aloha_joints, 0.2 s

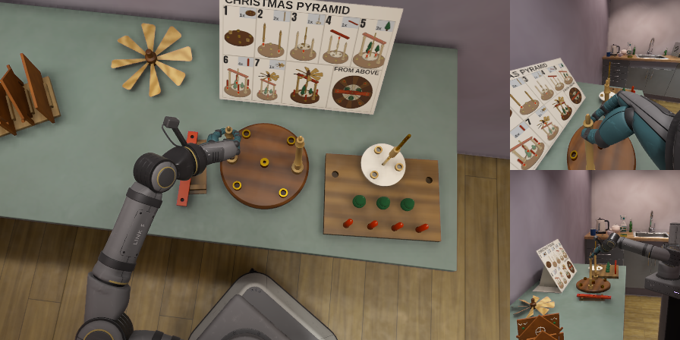R joints -33 85 -103 104 49 55 99, 402 -343 229, 37 -60 -71, -85 -52 0, 5, tips 14 26 104, 14 49 106, 6 38 53. Torso joints 593. Base. Camera 124 -114 1192, 18 -20 -96, -76 -65 -1
[-0.574, 1.478, -1.799, 1.814, 0.847, 0.966, 1.732, 0.06, 0.014, 0.026, 0.104, 0.014, 0.049, 0.106, 0.006, 0.038, 0.053, 0.593, 0.000, 0.000, 0.000]

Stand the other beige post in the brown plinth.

[-0.576, 1.479, -1.796, 1.819, 0.850, 0.961, 1.732, 0.00, 0.015, 0.036, 0.101, 0.015, 0.038, 0.102, 0.006, 0.038, 0.053, 0.593, 0.000, 0.000, 0.000]
